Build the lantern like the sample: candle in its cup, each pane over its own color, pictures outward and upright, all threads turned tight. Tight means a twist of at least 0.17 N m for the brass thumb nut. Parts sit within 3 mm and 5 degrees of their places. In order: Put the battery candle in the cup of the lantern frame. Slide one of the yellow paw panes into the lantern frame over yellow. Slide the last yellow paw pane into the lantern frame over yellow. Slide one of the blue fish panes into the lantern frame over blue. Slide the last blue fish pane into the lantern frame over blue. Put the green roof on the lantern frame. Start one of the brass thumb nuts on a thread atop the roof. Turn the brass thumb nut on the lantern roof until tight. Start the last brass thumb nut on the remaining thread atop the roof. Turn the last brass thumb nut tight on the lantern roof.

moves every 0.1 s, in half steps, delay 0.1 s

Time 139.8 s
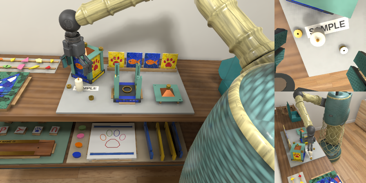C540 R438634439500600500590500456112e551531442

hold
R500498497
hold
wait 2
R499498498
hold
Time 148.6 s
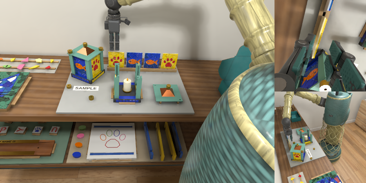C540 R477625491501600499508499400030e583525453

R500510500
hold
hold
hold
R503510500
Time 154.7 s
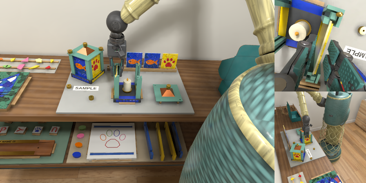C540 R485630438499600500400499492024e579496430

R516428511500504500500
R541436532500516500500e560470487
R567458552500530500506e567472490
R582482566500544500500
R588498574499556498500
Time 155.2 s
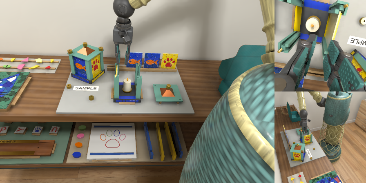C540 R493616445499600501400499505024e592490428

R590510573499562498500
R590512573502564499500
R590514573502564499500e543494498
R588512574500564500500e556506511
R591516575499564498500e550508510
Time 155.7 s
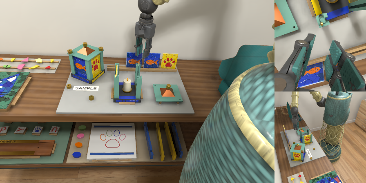C540 R520618466499600501421499562030e610488428

R592514576500562497500e536500501
R590514573500562497500e528498497
R587512570502562499500e546510511
R587512573502560499500e549516516
R587514573502552499500
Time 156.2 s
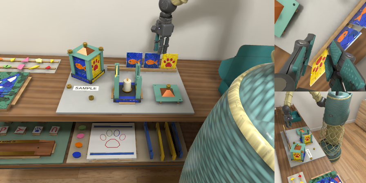C540 R542621484499600500464499593030e620489429

R570518557502536499500
R548516541502520499500
R528516524
R513518510
R502514503
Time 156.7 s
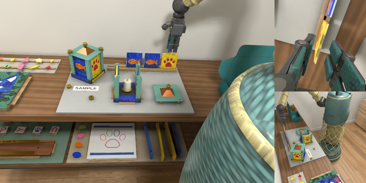C540 R559626498499600501492499600030e627493432

hold
hold
hold
R502508496
R504520495
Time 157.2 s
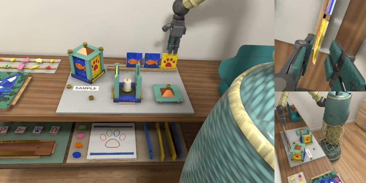C540 R559627499500600501492499600030e627493433

R505532496
R503540498
R500536497
R499524498500500500470
R499510498
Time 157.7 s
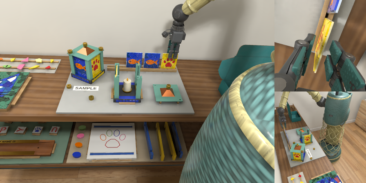C540 R560636498500600501492499600030e624497437

hold
hold
hold
hold
R500496500
R499484498
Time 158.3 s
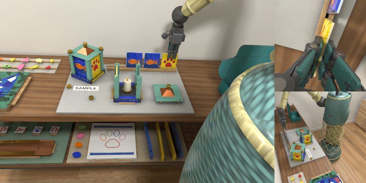C540 R560637498500600501492499600005e624497437

R499466498
R499434496500498500500
R495406494500492500500
R484392479500476500500
R471392464500458500500
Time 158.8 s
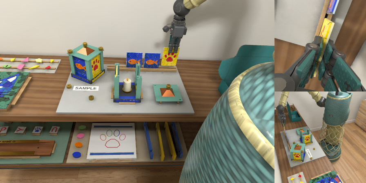C540 R560625498500600501489499599005e629492432

R454404449500442500500
R442420433499432498500
R433440420500430500500
R427456412500430500500
R425470409498428501500
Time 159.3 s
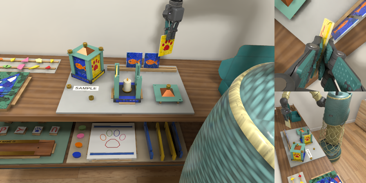C540 R547601483500600501441499581005e637487424

R423478408498428501500
R423482408498428501500
R422482406500430503500
R421480407500432503500
R426484411500436500500
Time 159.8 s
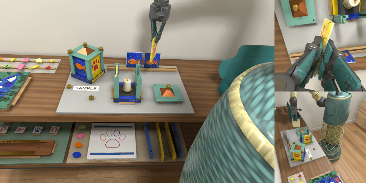C540 R527595459500600501404499528005e632487426

R435490424500454500500
R449496438498474501500e459492496
R468504461
R486512481498496501500
R495512494
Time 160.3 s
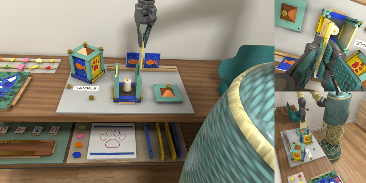C540 R512594440499600501400499492005e621486426

hold
R499498498
hold
hold
hold
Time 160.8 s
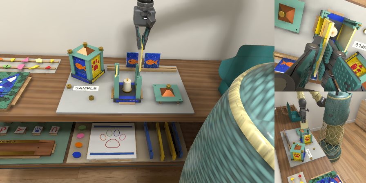C540 R511595440499600501400499492005e620486426

R500514500
R500528500499502498500
R500534500
R500538500
R502548499
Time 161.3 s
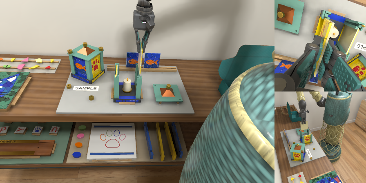C540 R511600440500600500400500493005e618487428

R500560500
R497578500
R499592498
R500590500
R500574500
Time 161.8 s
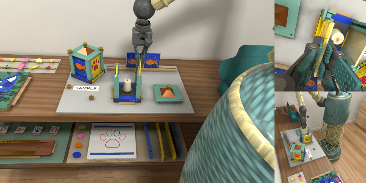C540 R511619440500600500400500492005e610492432

R500548500
R500528500
R499512498
hold
hold
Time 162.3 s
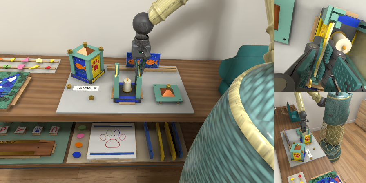C540 R511631440500600500400500492005e603496436

hold
hold
R500498500500500500518
hold
hold
hold
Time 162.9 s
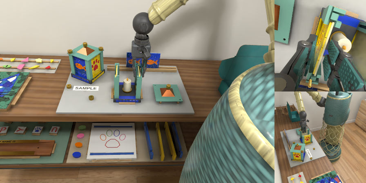C540 R511631440500600500400500492024e604496436

R499498498
R499486498
R500466500500502500500
R505438506500506500500
R509420518500516500500
R519428548500540500500
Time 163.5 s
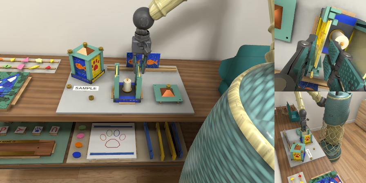C540 R511624441500600500400500494024e608493434

R530454580499566498506
R537486602499586498500
R541510612502594499500e488486484
R542522613502598499500e474490489
R541528612502598499500e474502502
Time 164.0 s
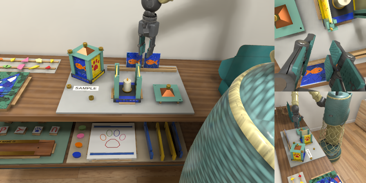C540 R521615465500600500421500561030e613488429

R541534612502598499500e487522522
R541536609502592499500e486524525
R537534592502570499500
R527528570502544499500
R514526539503522500500
